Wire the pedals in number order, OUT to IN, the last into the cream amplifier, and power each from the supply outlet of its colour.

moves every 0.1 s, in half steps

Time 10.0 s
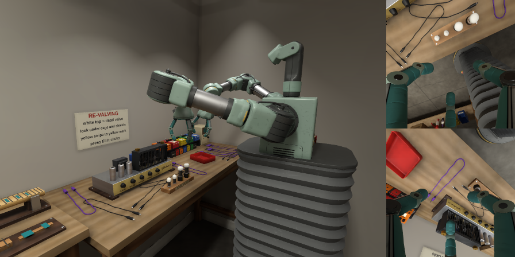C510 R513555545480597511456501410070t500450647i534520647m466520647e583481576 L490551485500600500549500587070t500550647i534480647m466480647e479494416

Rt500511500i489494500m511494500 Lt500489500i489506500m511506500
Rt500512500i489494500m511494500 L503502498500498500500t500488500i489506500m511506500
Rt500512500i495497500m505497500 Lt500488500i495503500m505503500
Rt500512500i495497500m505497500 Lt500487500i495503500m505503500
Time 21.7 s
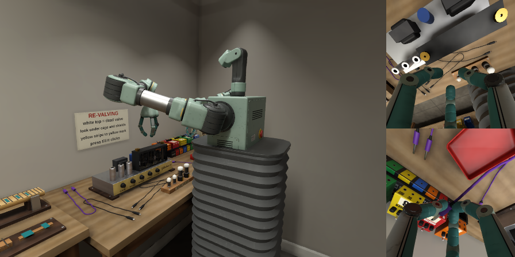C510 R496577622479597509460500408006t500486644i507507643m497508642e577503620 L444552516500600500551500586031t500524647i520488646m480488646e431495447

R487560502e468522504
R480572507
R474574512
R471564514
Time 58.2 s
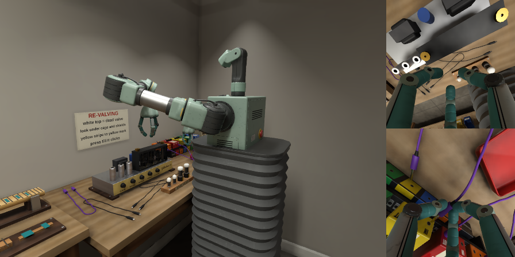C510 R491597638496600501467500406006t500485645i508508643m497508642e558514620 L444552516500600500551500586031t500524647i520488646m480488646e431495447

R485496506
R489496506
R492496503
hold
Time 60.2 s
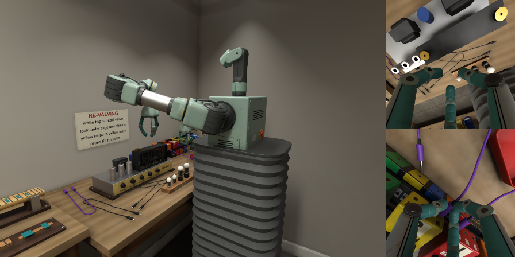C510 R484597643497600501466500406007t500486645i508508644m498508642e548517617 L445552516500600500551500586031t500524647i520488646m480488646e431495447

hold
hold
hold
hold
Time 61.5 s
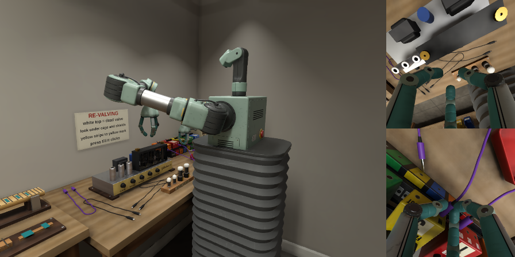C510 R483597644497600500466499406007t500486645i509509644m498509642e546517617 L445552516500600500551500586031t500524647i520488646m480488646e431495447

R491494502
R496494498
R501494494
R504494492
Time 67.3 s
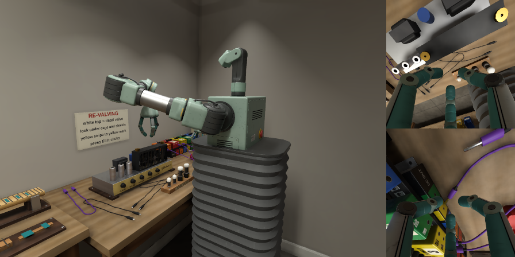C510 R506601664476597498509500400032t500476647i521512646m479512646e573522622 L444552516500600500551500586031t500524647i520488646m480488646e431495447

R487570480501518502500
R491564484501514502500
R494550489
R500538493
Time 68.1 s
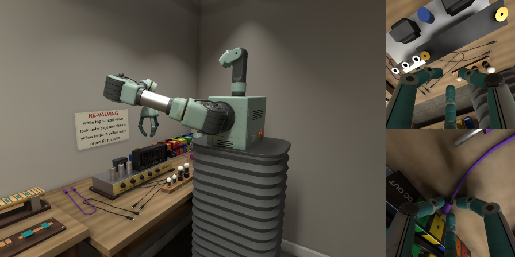C510 R505614662476597500501500400024t500480647i516510645m482510647e571529622 L444552516500600500551500586031t500524647i520488646m480488646e431495447

R499508498t500505500i494497502m504497500
R500510497i500500502m504497500
Rt500499500i504502502m505496500
hold
Rm506496499
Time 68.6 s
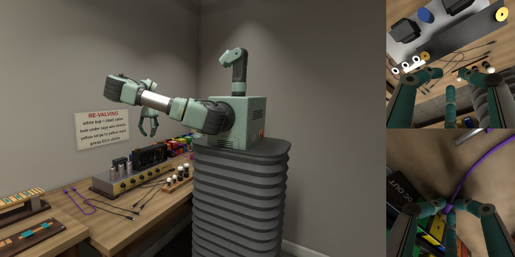C510 R504614662475597500501501400016t500482646i512507644m486510648e570529622 L444552516500600500551500586031t500524647i520488646m480488646e431495447

Rm506495499
Rm506494498
Rm507494498
Rm507494498
Rm507494498
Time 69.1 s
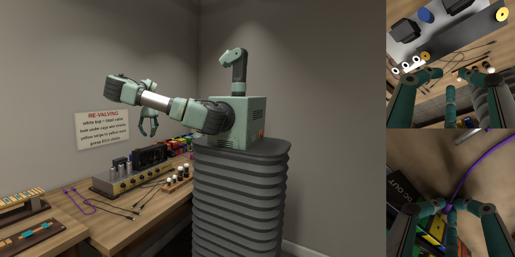C510 R504614662475597500501501400014t500482646i513507644m490509649e570529622 L444552516500600500551500586031t500524647i520488646m480488646e431495447

Ri503502502m503495498
Rt500515493i486492492m519485485
Rt500528483i471484477m534476467
Rt500537473i463479463m539473453
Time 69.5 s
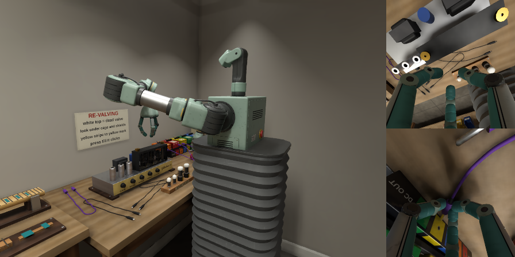C510 R504615662475597501501501400006t500484645i508505642m498507644e570529622 L444552516500600500551500586031t500524647i520488646m480488646e431495447

Ri467480467m534474460
Rm532474461
Rt500534475
Rt500534476
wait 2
R504500495m531473462
R504494495
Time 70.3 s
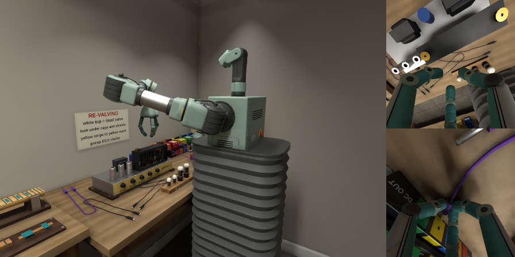C510 R504615662475597500501501400005t500484645i508505642m498506644e570529622 L444552516500600500551500586031t500524647i520488646m480488646e431495447

R502484496
R502474496t501535474
R502466496
R501460494t501531479i472483474m526474470
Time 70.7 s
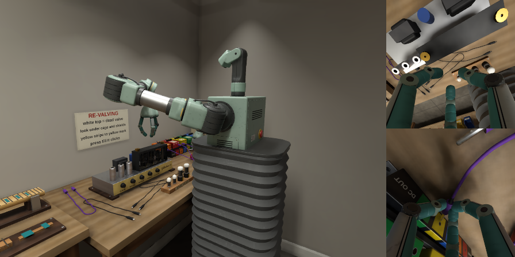C510 R504612662475597500501500400005t500485645i508505642m498507644e571528622 L444552516500600500551500586031t500524647i520488646m480488646e431495447

R500448490500502500500t501526484i477486481m520476478e501470502
R496430485500506500500t501526484
R494406475500514500500t501527483m520475478
R488388464500522500500
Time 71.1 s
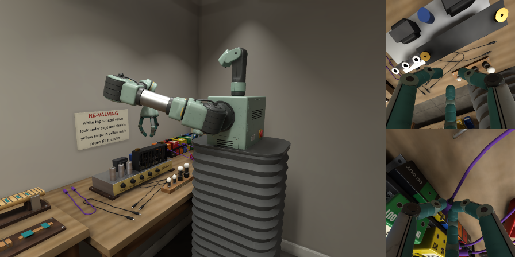C510 R504601660475597501497500400005t500484645i508506642m497506645e574522622 L444552516500600500551500586031t500524647i520488646m480488646e431495447

R483378448500528500500
R477376432500532500500
R470388417501534502500
R464404405501536502500t501527483m519474478
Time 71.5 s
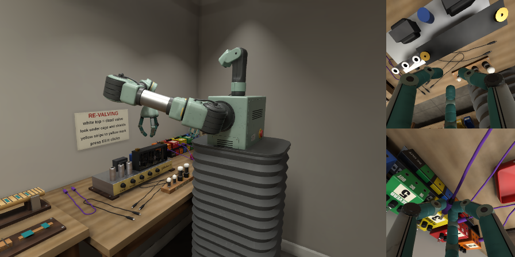C510 R500582650475597506479501402005t500484645i508506642m497506645e579511622 L444552516500600500551500586031t500524647i520488646m480488646e431495447

R458432391500536503500t501527483
R454456379498536501500t501528482e471464494
R451482372498536501500t501528482m519474478
R449502366501536502500t501528482
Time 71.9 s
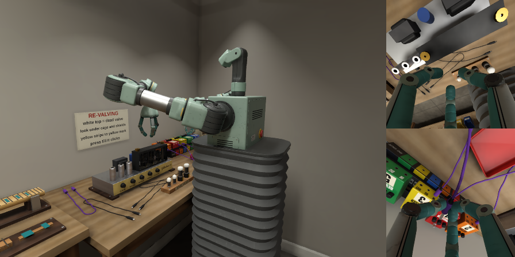C510 R492575631476597511460500408005t500484645i507506642m497506645e577505621 L444552516500600500551500586031t500524647i520488646m480488646e431495447

R449522366501536502500t502530480i475485478m520473476
R450538370500536503500t502530480
R452552383498534501500t502530480
R454560399500530503500t502530480m520473477e403522488
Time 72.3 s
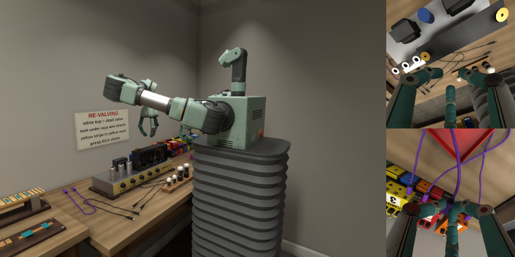C510 R484582611478596516443501418005t500484645i507506642m497506645e564505620 L444552516500600500551500586031t500524647i520488646m480488646e431495447

R456564425500524503500t502530480m519473477e409526486
R457562450500518503500t502530479
R463554478t502530479i476484479m519472477
R468546497500506500500t502530479
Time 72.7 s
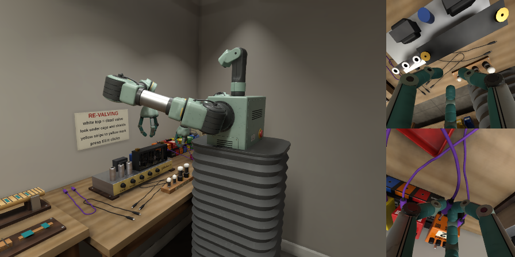C510 R477592603479596518435500424005t500484645i507506642m497506645e552510618 L444552516500600500551500586031t500524647i520488646m480488646e431495447

R478534507t502531479
R483522508t502531479
Rt502531478m519472477
Rt502531478
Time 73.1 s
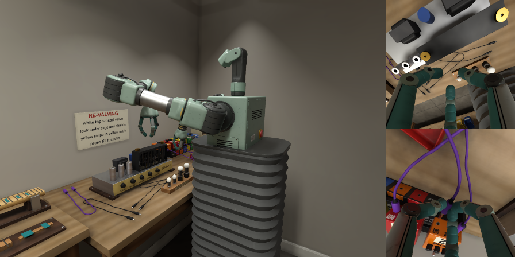C510 R474596605479596518435500424005t500484645i507506642m496506645e548513617 L444552516500600500551500586031t500524647i520488646m480488646e431495447

Rt502531478m518472477
R502498499t502531478
Rt502531478m518472478
Rt502531478
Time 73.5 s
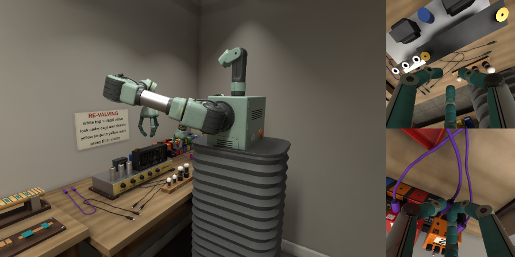C510 R474596605479596518435500424005t500484645i506506642m496506646e548513617 L444552516500600500551500586031t500524647i520488646m480488646e431495447

Rt502531478
Rt502531478
R503498500t502532478
Rt502532478m518472478
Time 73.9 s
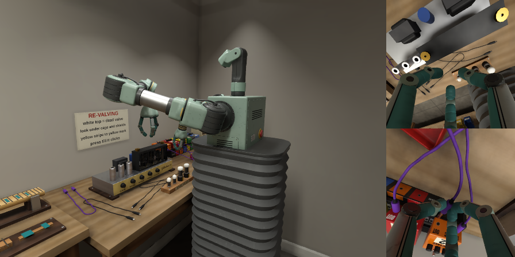C510 R474596605479596518435500424005t500484645i506506642m496506646e548513617 L444552516500600500551500586031t500524647i520488646m480488646e431495447

Rt502532478
Rt502532477
Rt502532477
Rt502532477
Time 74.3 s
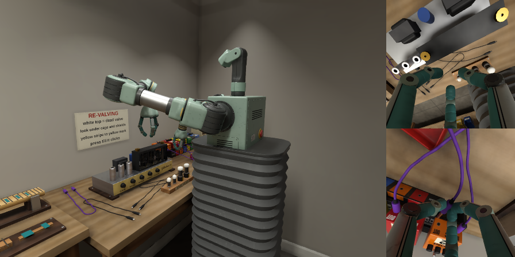C510 R474596605479596518435500424005t500484645i506506642m495506646e548513617 L444552516500600500551500586031t500524647i520488646m480488646e431495447

Rt502532477m517472478
R499496498500498500500t502532477
R496496501500494500500t502532477
R489496506500488500500t502532477m519472478
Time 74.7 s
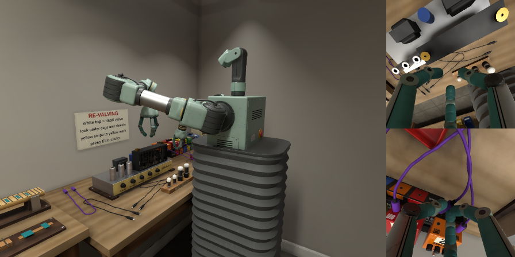C510 R474596605479596518436500423000t500491642i498504638m489501647e548513617 L444552516500600500551500586031t500524647i520488646m480488646e431495447

R482496509500480500500t502530479i483485483m523472475
R478496511500480500500t500511494i493489493m534494475
R478496511500484500500t500509496i499487497m530504480
R482496509500490500500t500486511i522500517m499521510
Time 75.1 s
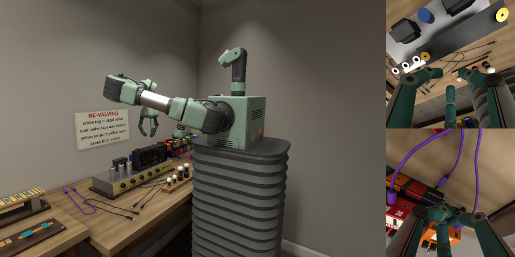C510 R470596607477596515444500417008t500503637i486506631m496483639e547514617 L444552516500600500551500586031t500524647i520488646m480488646e431495447

R486496508t500489510i521499516
R491496504t500493509i520497515
Ri514497510
Rt500501502i512497506m511509498
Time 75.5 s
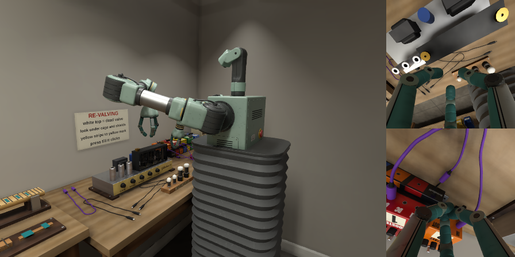C510 R468596608477596515445500416001t500498645i492506641m488494647e546514617 L444552516500600500551500586031t500524647i520488646m480488646e431495447

Rt500498502i513497506m509508499
Rt500498501i513497505m510507499
Rt500498500i511496504m511506497
Rm511506497
Rt500499500i510496503m512506497
Ri507500504m510501497
R504492499500502500500t500495501i509502504m507503497
R507486500500506500500t500486502i516506505m499508499
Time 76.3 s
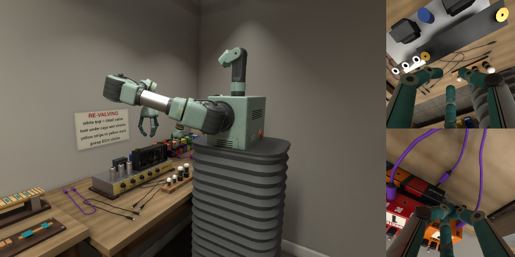C510 R468596608477596515445500417001t500498644i493508641m489493647e546514617 L444552516500600500551500586031t500524647i520488646m480488646e431495447

R518480504499512498500t500478503i523510506m490513500
R528478507499518498500t500477503i522510505m488514501
R538482511498522497500t500487501i516502502m492513500
R542488513498526497500i509498501m497509500
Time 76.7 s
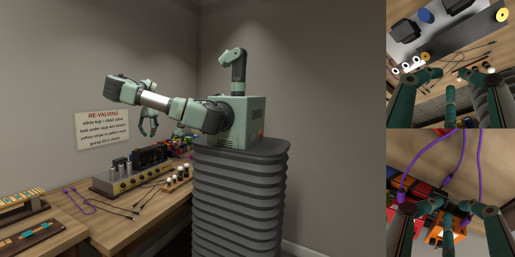C510 R472593610479597516438500421030t500476647i516517646m479507647e548512617 L444552516500600500551500586031t500524647i520488646m480488646e431495447

R540500513498524497500
R533510510499520498500i502498500
R522516506
R512518503t500501500
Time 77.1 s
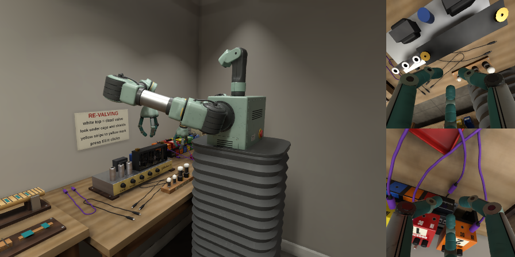C510 R478594612483597517429500429033t500475647i521513647m479512647e552513618 L444552516500600500551500586031t500524647i520488646m480488646e431495447

R504512499500502500500i500499500
hold
hold
hold
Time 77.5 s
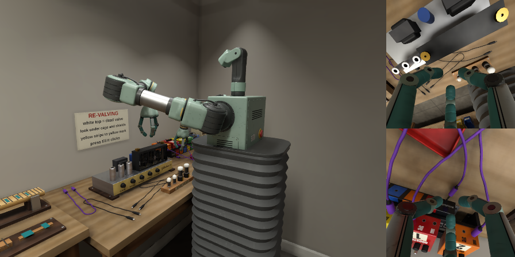C510 R478596612483597517428500430032t500476647i521512647m479512647e552514619 L444552516500600500551500586031t500524647i520488646m480488646e431495447

R496510498
R490524497
R483548498
R479564498
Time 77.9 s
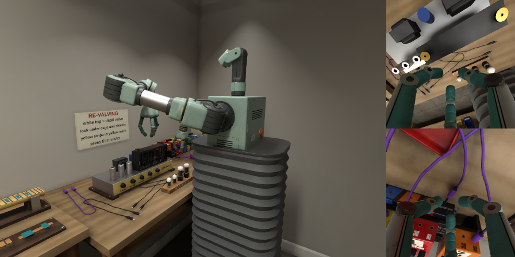C510 R476601612483597517429500430032t500476647i521512647m479512647e550516618 L444552516500600500551500586031t500524647i520488646m480488646e431495447

R480572497
R486566498e470542490
R493552498e473532490
R499538498
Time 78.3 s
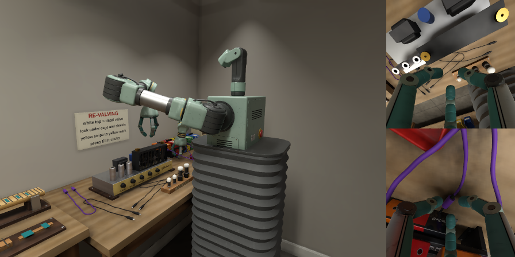C510 R473612612483597517429500430032t500476647i521512647m479512647e546523617 L444552516500600500551500586031t500524647i520488646m480488646e431495447

R502524496500500500500
R502514499t500504500i496498500m503498500
R502510499t500505500m504497500
R503510500t500509500i494496501m507496500
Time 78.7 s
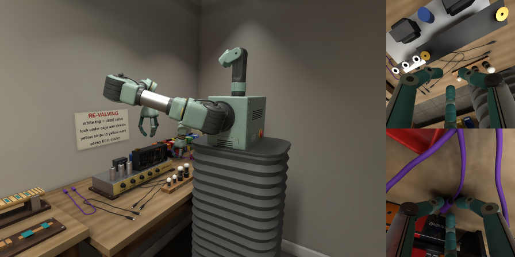C510 R473614612483597517429500430024t500480647i516509645m482510647e545525616 L444552516500600500551500586031t500524647i520488646m480488646e431495447

R503510500t500505500i498499501m504498500
R504510502t500505500i499499502m505498500
R504510502t500500499i504501502m505497500
hold
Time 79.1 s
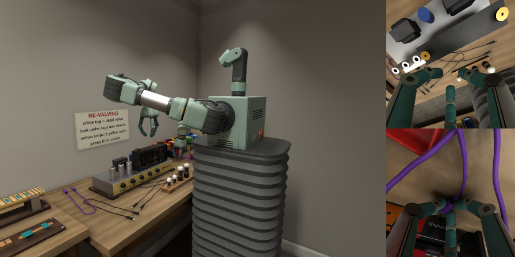C510 R473614612483597517429500430016t500482647i513508645m487508647e545525616 L444552516500600500551500586031t500524647i520488646m480488646e431495447

Rt500502499i502500501m501499499
Rt500517492i485491491m517490488
R504510502t500530482i470482476m532481471
Rt500538472i462477461m538477458
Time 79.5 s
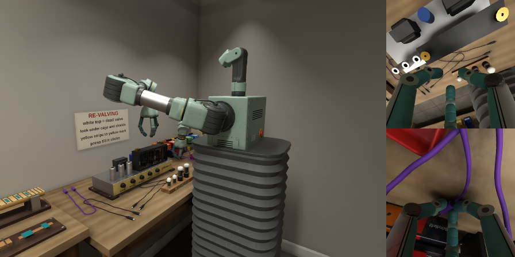C510 R474615612483597517428500430007t500485645i508508643m497507642e545525616 L444552516500600500551500586031t500524647i520488646m480488646e431495447

Rt500536474i465477464m531477464
hold
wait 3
R500500497
R500494497
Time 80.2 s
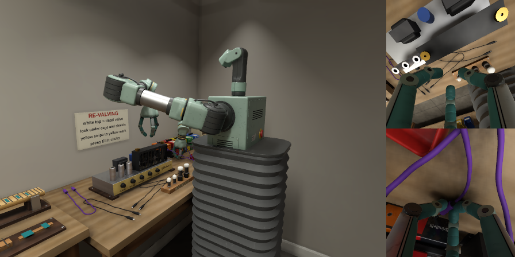C510 R474615612483597518428500430007t500486645i508509643m498508642e545525616 L444552516500600500551500586031t500524647i520488646m480488646e431495447

R500484497
R500474497
R500468497
R502464499
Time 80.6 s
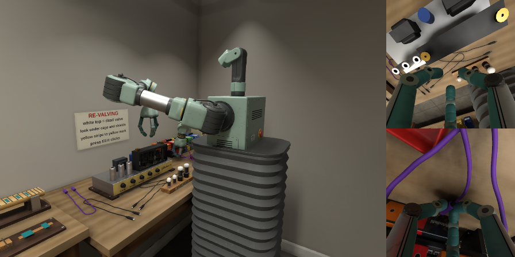C510 R474612612483597517428500430007t500486645i508509643m498508642e545524617 L444552516500600500551500586031t500524647i520488646m480488646e431495447

R502454499
R502442499t500533477i468477468m528477469
R500426497500496500500t500530481i471479473m525479474
R502416493500492500500t500526485i476481479m520482480
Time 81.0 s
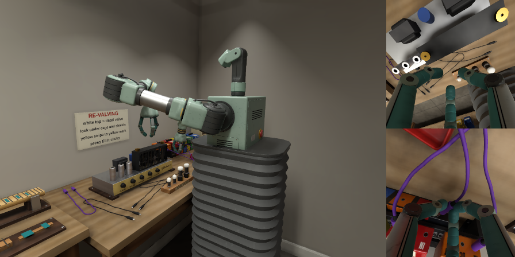C510 R474603612483597517429500430007t500486645i508509643m498508642e547519617 L444552516500600500551500586031t500524647i520488646m480488646e431495447

R508414487500486500500t500529481i472480474m524480475
R516424478500478500500t500526484i475482479m520482480
R522440466501470502500e525460504
R526458458501464502500
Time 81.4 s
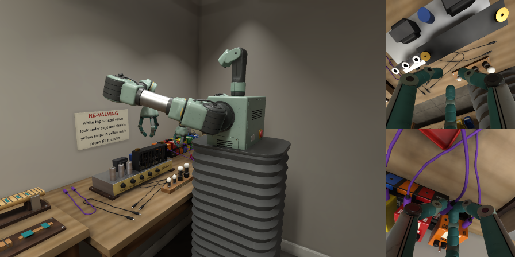C510 R476591609480597515439500421007t500485645i508509643m498508642e551512618 L444552516500600500551500586031t500524647i520488646m480488646e431495447

R526478458503464500500
R520494463502466499500
R508510474500474500500
R496520488500480500500
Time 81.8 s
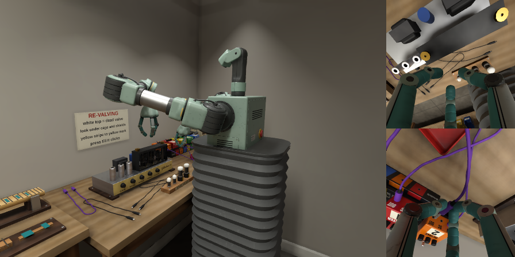C510 R478591603478597512454500411007t500485645i508509643m498508642e554509619 L444552516500600500551500586031t500524647i520488646m480488646e431495447

R487528500
R480530507500494500500
R482526509
R486518505
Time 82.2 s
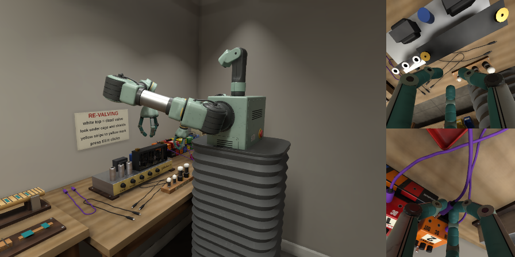C510 R475596604478597511457500410007t500485645i508509643m498508642e552513618 L444552516500600500551500586031t500524647i520488646m480488646e431495447

R492510503
R497502500
hold
hold
R498498501
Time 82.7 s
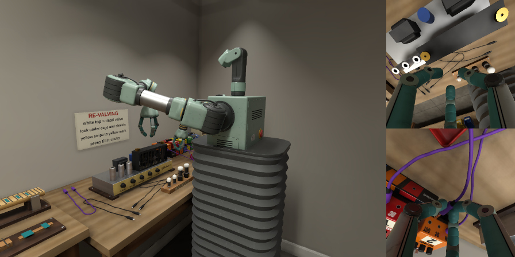C510 R474597605477597511457500410007t500485645i508509643m498508642e551514618 L444552516500600500551500586031t500524647i520488646m480488646e431495447

R492496503
R484496509
R480496513500502500500
R480496513
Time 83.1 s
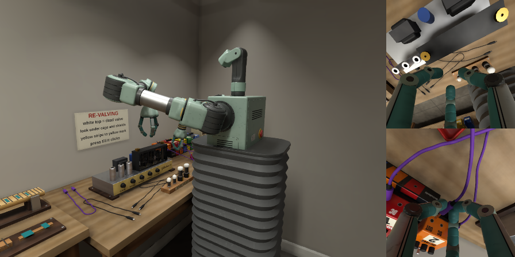C510 R472597607477597511457500410007t500485645i508509643m498508642e549514618 L444552516500600500551500586031t500524647i520488646m480488646e431495447

R480496513
R483496510
R486496508
R489496506
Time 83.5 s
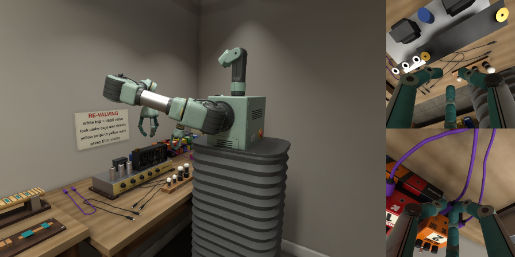C510 R469596609478597511456500410007t500485645i508509643m498508642e547514617 L444552516500600500551500586031t500524647i520488646m480488646e431495447

R492496503
hold
hold
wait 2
R497496502
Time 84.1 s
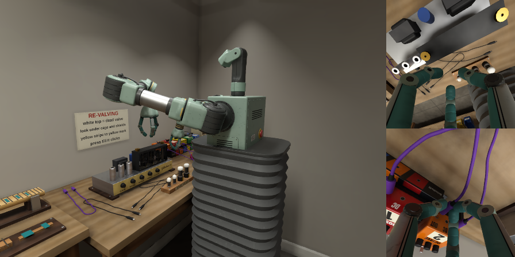C510 R468596609478597511457500410007t500485645i508509643m498508642e546515617 L444552516500600500551500586031t500524647i520488646m480488646e431495447

R489496506
R483496510
R478496514t500528482i473481477m522481477
R475496516
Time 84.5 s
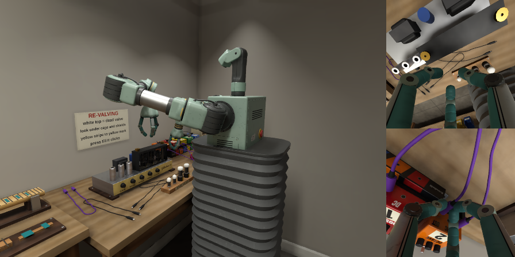C510 R466597610478597511456500410007t500485645i509509643m498508642e544515616 L444552516500600500551500586031t500524647i520488646m480488646e431495447

R475496516t500531479i470479472m525479473
R480496513t500534475i467477466m527477467
Rt500535473i465476463m528476465
Rt500535474i465476464
